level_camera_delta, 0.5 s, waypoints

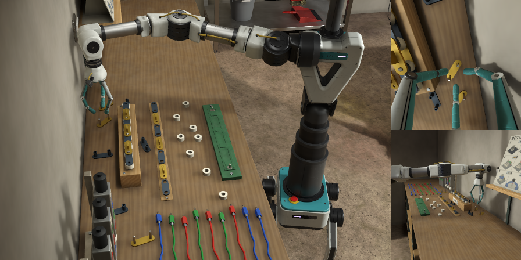R -375 1117 1579, 0 100 0, -81 1 58, 42, tips 0 -27 199, 23 14 200, -23 14 200. Base. Camera 1185, 0 61 79, 100 0 0

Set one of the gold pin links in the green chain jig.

R500505499500500501501t500500500i500500500m500500500 B500500500
